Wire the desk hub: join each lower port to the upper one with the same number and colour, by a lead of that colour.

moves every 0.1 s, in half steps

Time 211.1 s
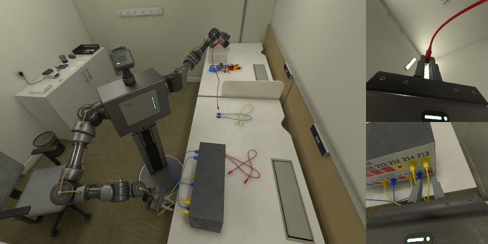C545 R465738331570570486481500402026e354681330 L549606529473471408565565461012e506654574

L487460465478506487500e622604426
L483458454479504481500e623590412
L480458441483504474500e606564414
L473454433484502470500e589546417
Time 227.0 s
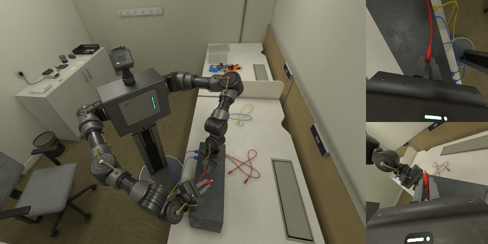C545 R511683336566539564544550425012e413646337 L514717369481597482428498570012e550624433

L477468548511486553500e550526572
L477484571511484564500e562552593
L475494589511484564500
L473498600509484561500
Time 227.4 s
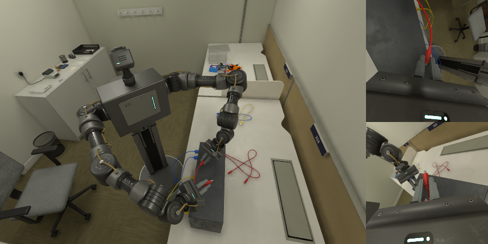C545 R511683336566539564544550425012e412646337 L509713383444582486429462560012e560630449

L469504610508486557500
L469508616507488553500
R487494501496500501500 L473514619507490546500
R466484505489498504500 L478518622505492542500
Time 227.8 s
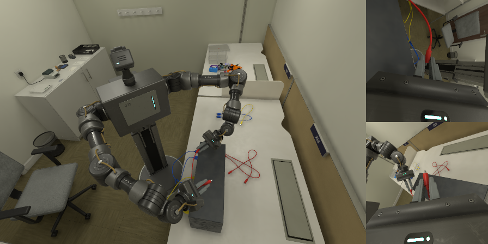C545 R510682336566540564543549424012e412646336 L504715405422560483441438552012e568644474

R437478515480496508500 L480522625504496538500
R411480526469498512500 L480522625504498531500e500530604
R396498539463502513500e377502453 L480524623503502525500
R391522551461510512500e374532459 L482528623502504519500
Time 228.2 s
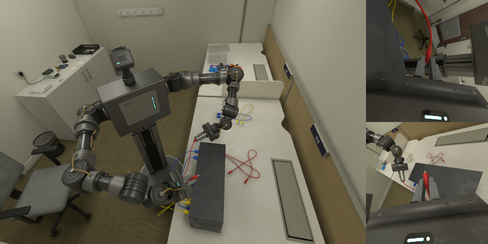C545 R494680342563557553540535415012e393643327 L500719429411543483454427550012e568651495

R400550558463516509500 L486534626501506515500
R411572563466522505500 L490538627499508512500
R425586566471526502500 L491538627498508508500
R437596566477530501500 L491540627497510503500
